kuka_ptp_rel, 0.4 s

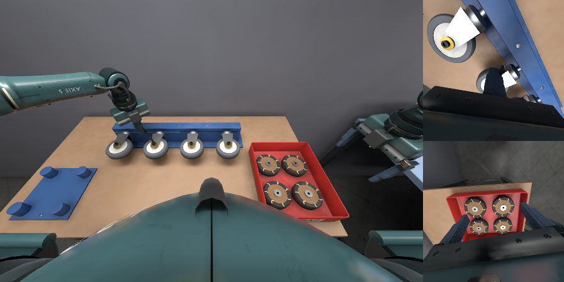R joints 99 94 -96 121 91 -93 -72, 326 -419 206, 1 0 -100, -99 -16 -1, 109. L joints 96 49 -109 88 -84 77 -101, 503 285 138, -2 0 -100, 65 -76 -1, 0. Torso joints 445. Base. Head 0 50. Camera 104 0 548, 65 0 -76, 0 -100 0

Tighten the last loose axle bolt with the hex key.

R: PTP_REL {A1 0.03, A2 0.27, A3 0.04, A4 0.16, A5 -0.01, A6 0.01, A7 -0.11}
L: PTP_REL {A1 4.10, A2 6.01, A3 1.18, A4 12.76, A5 -0.16, A6 3.62, A7 7.10}
L: GRIP(22.0)
SET_base({forward 0.3, left 0.0, turn_left -0.04})
